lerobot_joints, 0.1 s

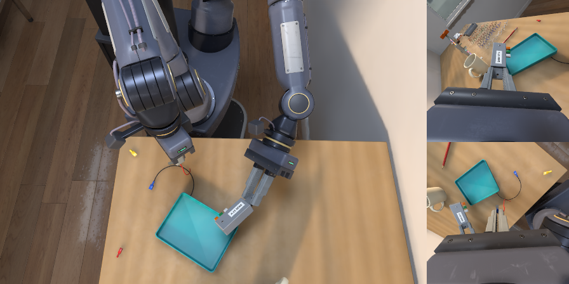R joints 57 -44 -1 119 -10 78 -107, 119 -399 1045, 11 -14 -98, -74 65 -18, 4. L joints -52 63 9 71 61 31 42, 290 -432 977, -23 -87 -43, -65 46 -60, 21. Torso joints 427. Camera 253 -595 1661, -10 37 -92, 97 22 -2
{"right_j1.pos": 56.6, "right_j2.pos": -44.2, "right_j3.pos": -0.8, "right_j4.pos": 118.6, "right_j5.pos": -9.8, "right_j6.pos": 78.2, "right_j7.pos": -107.3, "right_grip.pos": 3, "left_j1.pos": -52.5, "left_j2.pos": 62.9, "left_j3.pos": 9.2, "left_j4.pos": 71.4, "left_j5.pos": 61.2, "left_j6.pos": 31.5, "left_j7.pos": 41.5, "left_grip.pos": 19, "t1.pos": 427.1}

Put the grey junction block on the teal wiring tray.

{"right_j1.pos": 54.2, "right_j2.pos": -45.1, "right_j3.pos": 2.9, "right_j4.pos": 119.7, "right_j5.pos": -11.9, "right_j6.pos": 76.3, "right_j7.pos": -109.9, "right_grip.pos": 0, "left_j1.pos": -52.4, "left_j2.pos": 64.1, "left_j3.pos": 8.3, "left_j4.pos": 67.6, "left_j5.pos": 58.6, "left_j6.pos": 35.2, "left_j7.pos": 40.9, "left_grip.pos": 0, "t1.pos": 427.2}
